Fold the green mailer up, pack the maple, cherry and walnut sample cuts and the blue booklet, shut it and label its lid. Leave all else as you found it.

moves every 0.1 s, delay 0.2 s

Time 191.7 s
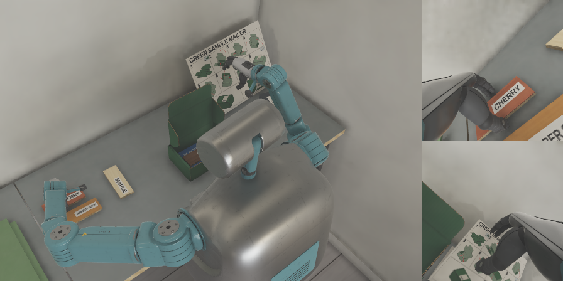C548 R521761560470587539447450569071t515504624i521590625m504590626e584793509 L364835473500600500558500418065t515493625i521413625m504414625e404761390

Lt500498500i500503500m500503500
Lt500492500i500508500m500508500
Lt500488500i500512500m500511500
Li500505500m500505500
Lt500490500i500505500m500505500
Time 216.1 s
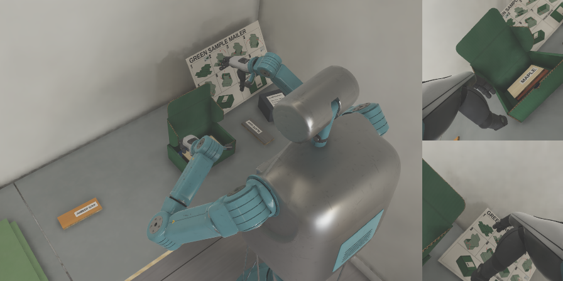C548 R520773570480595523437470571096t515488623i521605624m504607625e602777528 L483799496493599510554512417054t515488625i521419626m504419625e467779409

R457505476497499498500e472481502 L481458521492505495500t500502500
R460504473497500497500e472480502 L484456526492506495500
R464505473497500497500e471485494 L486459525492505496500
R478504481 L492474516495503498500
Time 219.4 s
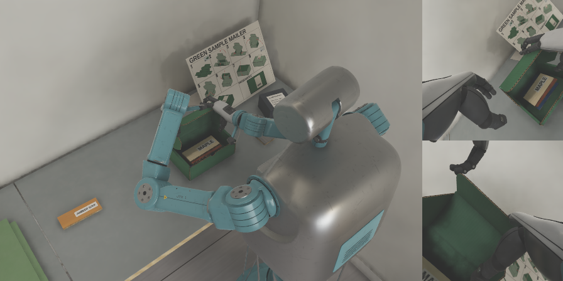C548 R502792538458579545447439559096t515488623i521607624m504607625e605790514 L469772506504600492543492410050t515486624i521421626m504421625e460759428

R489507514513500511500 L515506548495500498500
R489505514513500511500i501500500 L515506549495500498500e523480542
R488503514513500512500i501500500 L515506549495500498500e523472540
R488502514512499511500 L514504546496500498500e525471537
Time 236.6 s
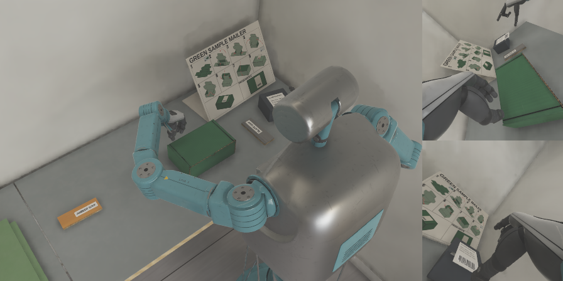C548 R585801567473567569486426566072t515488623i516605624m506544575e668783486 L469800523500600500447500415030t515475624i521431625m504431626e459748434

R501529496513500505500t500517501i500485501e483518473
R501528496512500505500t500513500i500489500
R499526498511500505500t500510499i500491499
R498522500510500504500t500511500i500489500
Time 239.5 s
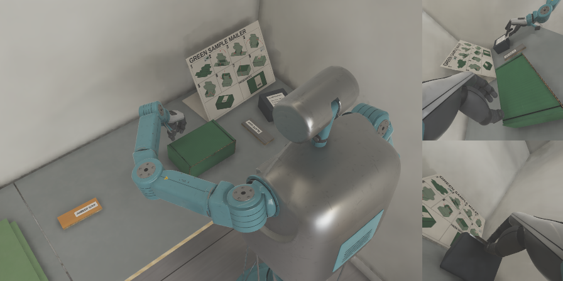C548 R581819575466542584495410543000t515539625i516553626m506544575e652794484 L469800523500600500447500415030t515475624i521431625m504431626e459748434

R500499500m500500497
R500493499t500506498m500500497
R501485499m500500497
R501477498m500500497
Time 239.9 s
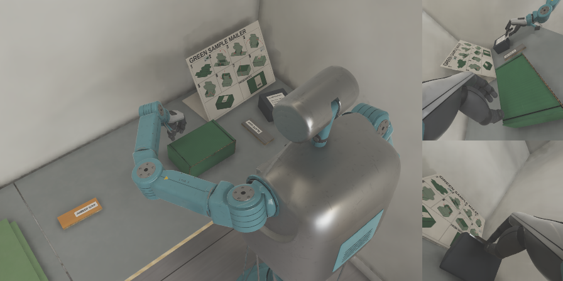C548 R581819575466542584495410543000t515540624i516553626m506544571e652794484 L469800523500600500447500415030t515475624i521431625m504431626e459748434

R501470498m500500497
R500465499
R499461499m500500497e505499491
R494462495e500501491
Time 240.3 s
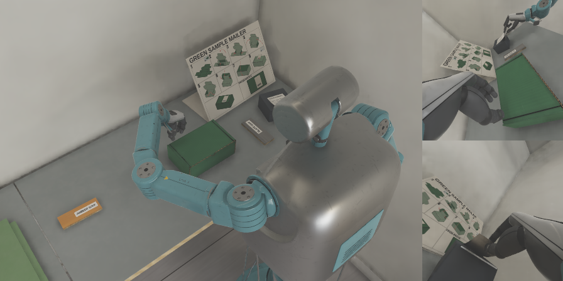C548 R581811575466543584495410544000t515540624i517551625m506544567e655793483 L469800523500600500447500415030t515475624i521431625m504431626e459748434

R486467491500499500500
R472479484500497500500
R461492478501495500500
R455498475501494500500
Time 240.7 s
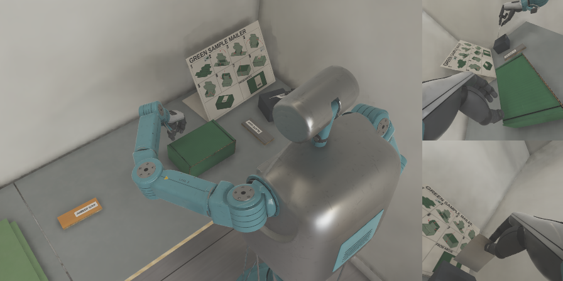C548 R578795573466543584495410544000t515540624i517551625m506544564e655793480 L469800523500600500447500415030t515475624i521431625m504431626e459748434

R454500474500494500500
R454500473500495500500
R455500473500495500500e473510497
R455500474500494500500
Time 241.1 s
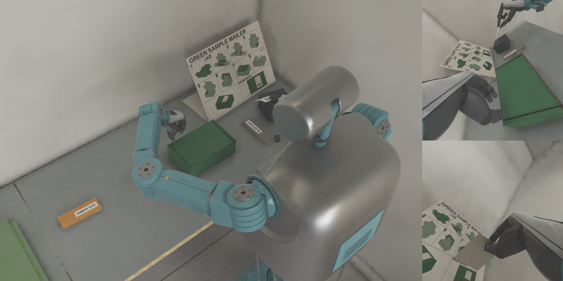C548 R560793563459543581492410543000t515540624i517551625m506544564e645798477 L469800523500600500447500415030t515475624i521431625m504431626e459748434

R455500475500494500500
R454500474500494500500e472506502
R454500473500494500500e475504510
R455500474499494500500e476502519
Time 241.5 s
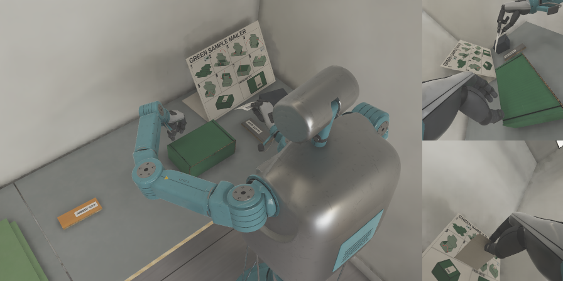C548 R541793552454542578488410542000t515540624i517551625m506544564e633802476 L469800523500600500447500415030t515475624i521431625m504431626e459748434

R455500474499494500500e474499525
R455501474500495500500e471498524
R456504473500496500500e466498511
R456507472
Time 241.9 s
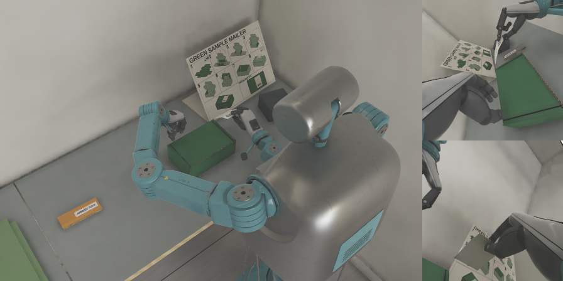C548 R521793541448543574485410541000t515540624i517551625m506544564e622803483 L469800523500600500447500415030t515475624i521431625m504431626e459748434

R459507473
R474505482500499500500
hold
hold
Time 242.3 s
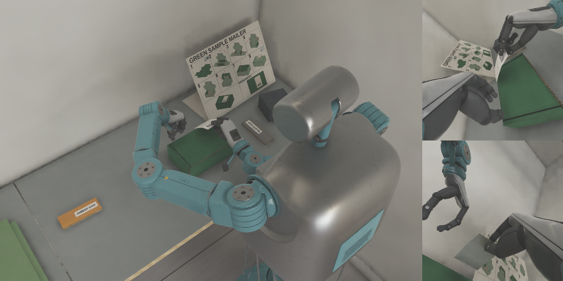C548 R503795529445542572484410541000t515540624i517551625m506544564e606803483 L469800523500600500447500415030t515475624i521431625m504431626e459748434

hold
R499506500 L510505506
R499512500499500499500 L519509512
R499515501 L516507510
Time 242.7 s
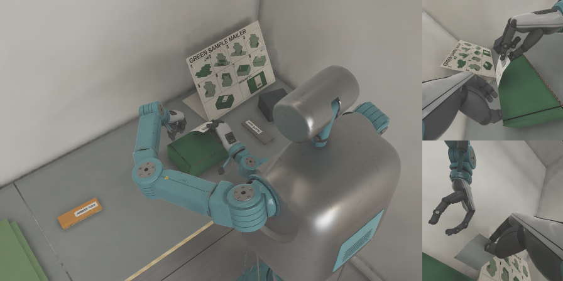C548 R500796528445542572484410540000t515540624i517551625m506544564e604802482 L470800523500600500447500415030t515475624i521431625m504431626e459748434

R500515500498500499500 L509503506
R501515497496500498500 L516505512e508499512
R504515494494500496500 L529509523e517501523
R506514494493500494500 L537511529e523502529
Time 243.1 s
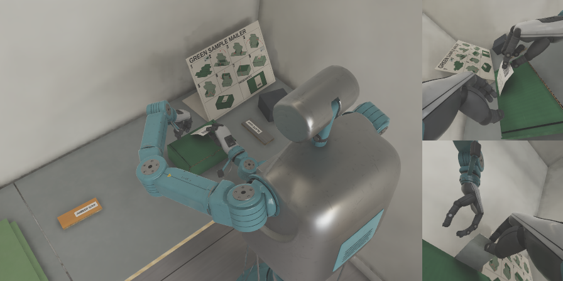C548 R500802528445544571483411542000t515540624i517551625m506544564e604802482 L475803527500600500447500415030t515475624i521431625m504431626e461750437

R506514494492500493500 L535511527
R504513494490500492500 L521506517
R503511495490500492500 L508504506
R502507497494499495500 L500508501
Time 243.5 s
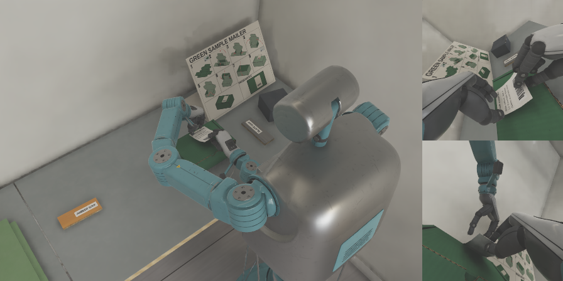C548 R502808525449555566476417550000t515540624i517551625m506544564e606803478 L489807537500600500447500415030t515475624i521431625m504431626e470750448

R501503499 L500515500
R500500500499500500500 L500518500
L500517500
L500510500
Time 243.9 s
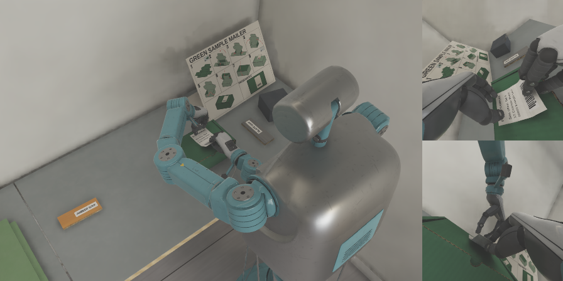C548 R503812523453564561470424557000t515540624i517552625m506544564e607803476 L491811539500600500447500415030t515475624i521431625m504431626e473752450

L500505499
hold
Lm500499500
Rt502504499i501496499
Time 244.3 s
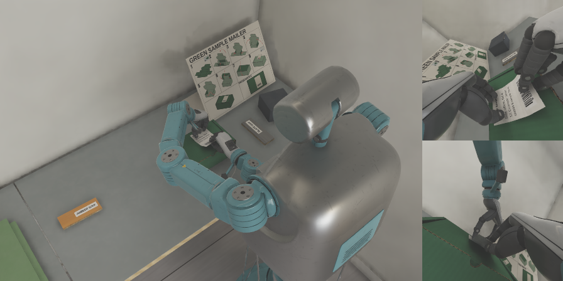C548 R503812523453564560470424558000t515540624i517552625m506544564e606803476 L491814539500600500447500415030t515476624i521431625m504432625e474754450

Rt500501500i500499500 Li500500501
Rt500499500i500501500 Lm500499500
Rt500499500
Rt500498500i500502500
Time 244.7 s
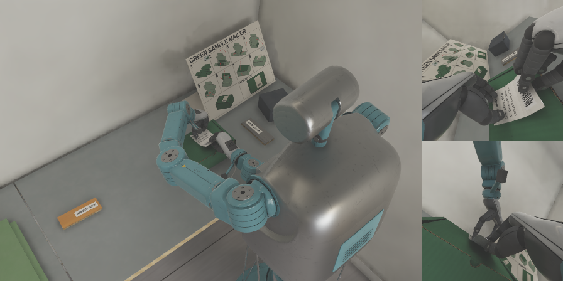C548 R503812523453564560470424558000t515540624i517552626m506544564e606803476 L491814539500600500447500415030t515476624i521431625m504431625e474754450

Rt500497500i499503500
Rt500494500i499507500m500500502
Rt500492500i499507500
Rt501492500i499506500m500499507
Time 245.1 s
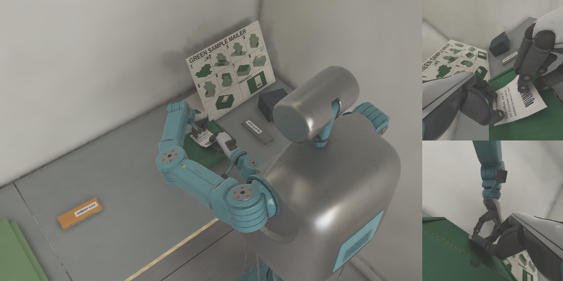C548 R503812523453564560470424558000t515537624i516554625m506544564e606803475 L491814539500600501447501415030t515476624i521431626m504430625e474754450

Rt501494500 Li500499500
R501500498t501496500m500501504
R505500493m500500502
R509500487m500500502
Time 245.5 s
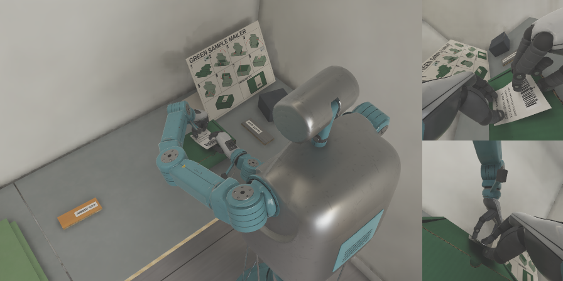C548 R503812524453564560470424558008t515529624i515561625m506543571e606803476 L491814539500600501447501415030t515476624i521431626m504430625e474754450

R512499485m500500502 Lt500499500
R513498485499500499500t500495500i500504500m500500502 L499503500
R514494489496500496500t500492500i500510500e512501499 L499499499t499499500i500498500
R518491494493500493500t500488500i500515500e513501506 L501495497
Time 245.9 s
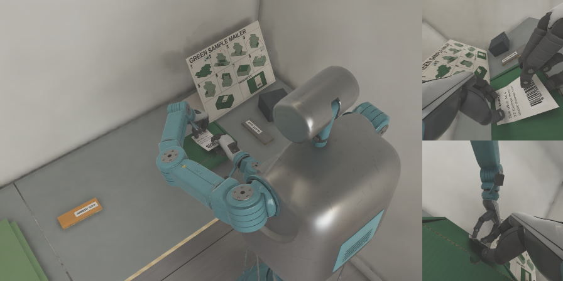C548 R506811519453564560470424558009t515528624i515561625m506543573e609804473 L491814539500600500447500415030t516476624i521432625m504430625e474754450

R525489510493499492500t500485500i500517500e519500517 L506494492t499500500
R531490527494498492500t500484500i500517500e525498530 L511495487i500501500
R534490538494497493500t500483500i500517500e528495536 L513499485i500501500
R534490540494497493500t500482500i500517500e529492536 L511503486
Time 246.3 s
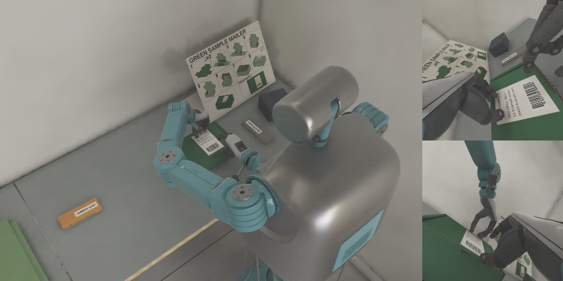C548 R514808518458573555464431563029t515516624i515576626m506543574e616804475 L492813537500600500447500415030t515475624i521430625m504430625e472754448

R535490539495497493500t500486500i500513500e529488536 L507508490
R534489538495497492500t500489498i500512498e530484538 L502510496
R534490539495497492500e530480538 L501507500
R532491536495497493500t500497499e529478535 L500503500
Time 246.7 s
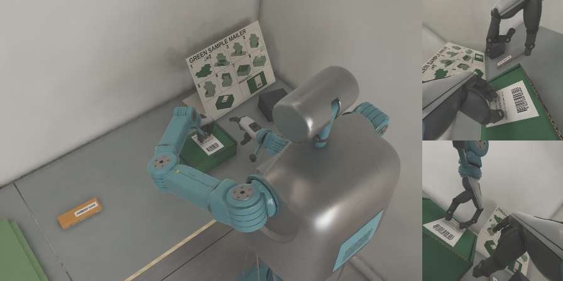C548 R529804533464581547455441567063t515493624i515599626m506543574e628801490 L496814532499600500447500415030t515475624i521431625m504430625e468755443

R520494523 L500499499
L502494496m500500501
R500500501499500500500 L507492490
L512495485
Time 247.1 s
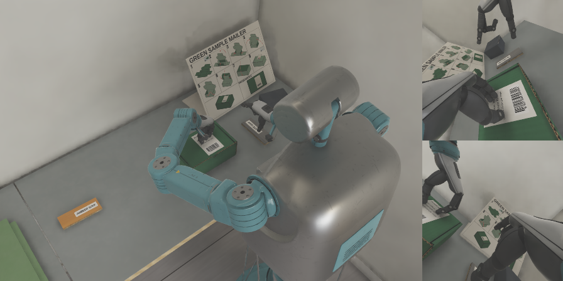C548 R542801547469586540447450568071t515488623i515605624m506543574e640793504 L496815532500600500447500415030t515476624i521431625m504431625e468755443

L514500484
L512503485e493499491
R500500500 L507507490
L502509496
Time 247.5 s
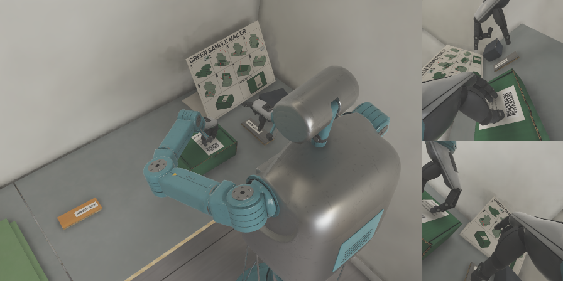C548 R542801547469587539447450569071t515488623i515606624m506543574e640793504 L501813526499600500447500415030t515476624i521431625m504431626e465754439

L501508500
L500502500
L500498498m500498500
L500491497t500503500i500497500m500496500
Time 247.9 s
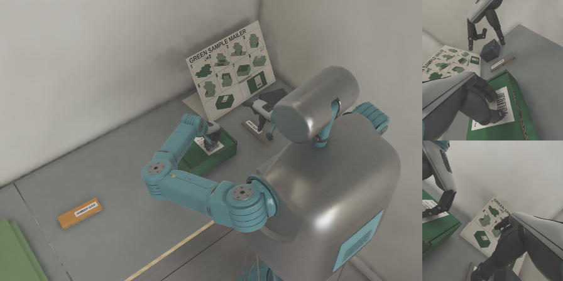C548 R542801547469587539447450569071t515488623i515606624m506543574e640793504 L503815524500600501447500415029t515476624i521431625m504432625e464755438

L494478494501497499500t500508500i500492500m500490500
L485469489502493499500t500513500i500487500m500487500
L472473480503488499500t500516500i500484500m500484500
L463480474504484499500t500518500i500483500m500484500
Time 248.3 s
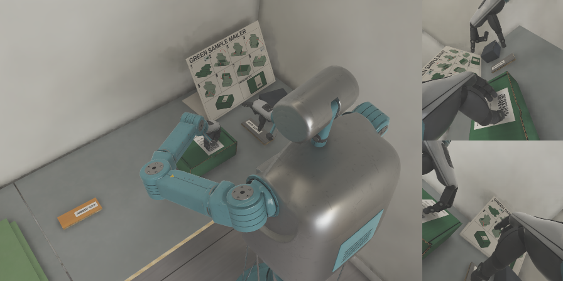C548 R542801547469587539447450569071t515488623i515606624m506543574e640793504 L502811523500600501448501415036t515479625i521428625m504427625e462753436

L459486470505481498500t500518500i500484500m500483500e479492452
L458486470505481498500t501515499i500483499m500483500
L458486470505482499500t501512498m500488500
L459486470505482499500i500494499
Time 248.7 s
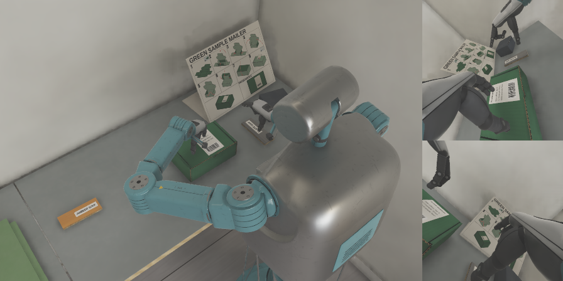C548 R542801547469587539447450569071t515488623i515606624m506543574e640793504 L488801513501600507468507406079t515500625i521406626m504406625e453749420

L459486470505481499500t500504499
L462488471505482499500m500499500
L476492482503489499500
L491497494
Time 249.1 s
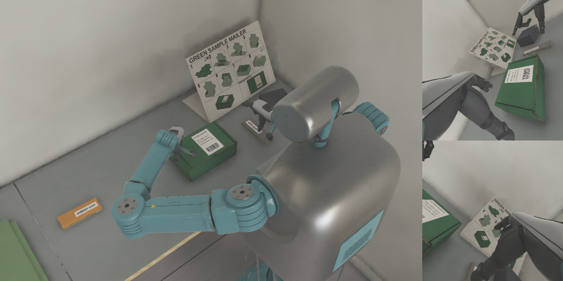C548 R542801547469587539447450569071t515488623i515606624m506543574e640793504 L470795501500599515495515401096t516512623i521395624m504394626e449746400

hold
hold
hold
hold
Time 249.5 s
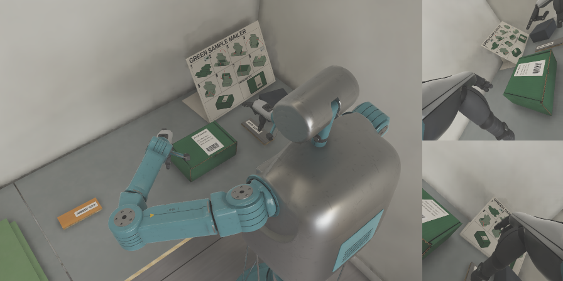C548 R542801547469587539447450569071t515488623i515606624m506543574e640793504 L464793496499598518505518402096t515512623i521395625m504394626e448745393

hold
hold
hold
hold
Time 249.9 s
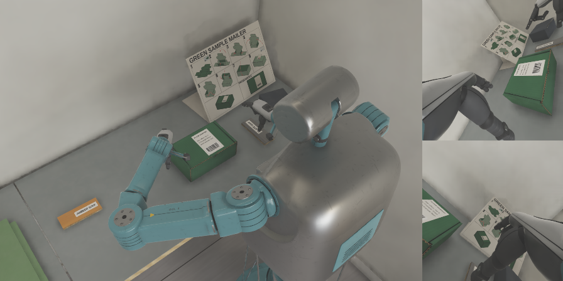C548 R542801547469587539447450569071t515488623i515606624m506543574e640793504 L464793496499598517505517402096t515512623i521395625m504394626e448745393

hold
hold
hold
hold
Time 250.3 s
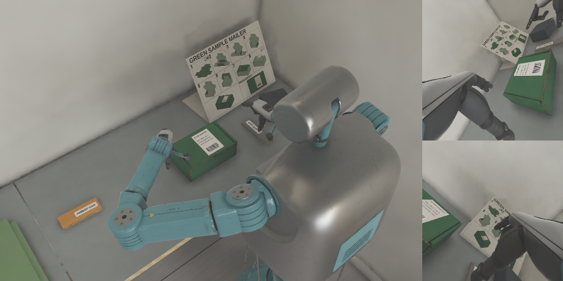C548 R542801547469587539447450569071t515488623i515606624m506543574e640793504 L464793496499598517505517402096t515512623i521395625m504394626e448745393

done
